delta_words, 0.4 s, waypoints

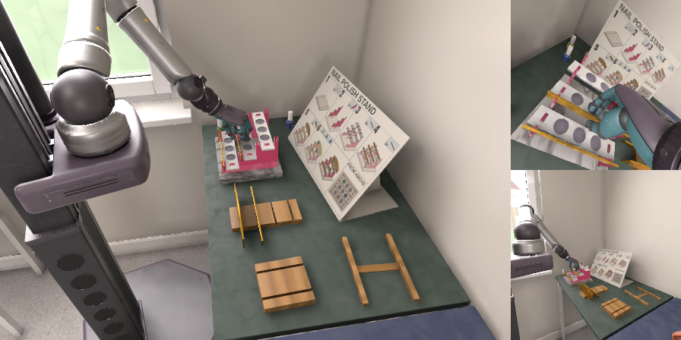R -77 680 935, 5 100 4, 99 -6 12, 15, tips 15 32 124, 24 62 126, 6 62 125, -10 40 66, -21 39 59. Base. Camera 1544, -2 67 75, 100 3 0

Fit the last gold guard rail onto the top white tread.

R up 25 near 2 open 1t500500500i500500500m500500500r500500500l500500500 B500500500
